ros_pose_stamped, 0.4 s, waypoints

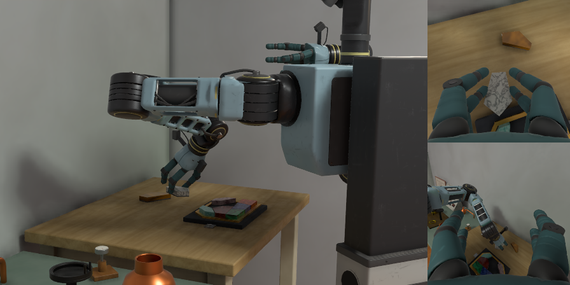R 335 32 427, 22 97 -7, 95 -20 23, 112, tips 19 -66 131, 19 66 131, -19 66 131, -19 -66 131. L 483 263 81, 54 26 -80, 43 -90 -1, 32, tips 19 24 131, 19 -24 131, -19 -26 131, -19 26 131. Base. Camera -1039 833 464, 90 -41 -16, -41 -91 1
right_pose: {position: {x: 0.3348, y: 0.0320, z: 0.4272}, orientation: {x: -0.517, y: -0.519, z: -0.578, w: 0.361}}
right_gripper: {position: 0.1117}
right_thumb: {thumb_x: 0.0186, thumb_y: -0.0658, thumb_z: 0.1312}
right_index: {index_x: 0.0186, index_y: 0.0657, index_z: 0.1312}
right_middle: {middle_x: -0.0186, middle_y: 0.0657, middle_z: 0.1312}
right_ring: {ring_x: -0.0186, ring_y: -0.0657, ring_z: 0.1312}
left_pose: {position: {x: 0.4834, y: 0.2626, z: 0.0810}, orientation: {x: -0.925, y: -0.207, z: -0.309, w: 0.073}}
left_gripper: {position: 0.0317}
left_thumb: {thumb_x: 0.0186, thumb_y: 0.0242, thumb_z: 0.1313}
left_index: {index_x: 0.0186, index_y: -0.0238, index_z: 0.1309}
left_middle: {middle_x: -0.0186, middle_y: -0.0261, middle_z: 0.1314}
left_ring: {ring_x: -0.0186, ring_y: 0.0259, ring_z: 0.1314}
base: {forward: 0.0000, left: 0.0000, turn_left: 0.000}

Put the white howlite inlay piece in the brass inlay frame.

right_pose: {position: {x: 0.3343, y: 0.0323, z: 0.4273}, orientation: {x: -0.516, y: -0.519, z: -0.578, w: 0.360}}
left_pose: {position: {x: 0.4604, y: 0.1932, z: 0.0786}, orientation: {x: -0.939, y: 0.134, z: -0.314, w: -0.046}}
left_gripper: {position: 0.0319}
left_thumb: {thumb_x: 0.0186, thumb_y: 0.0240, thumb_z: 0.1310}
left_middle: {middle_x: -0.0186, middle_y: -0.0056, middle_z: 0.1254}
left_ring: {ring_x: -0.0186, ring_y: 0.0054, ring_z: 0.1254}
base: {forward: 0.0000, left: -0.0003, turn_left: 0.000}
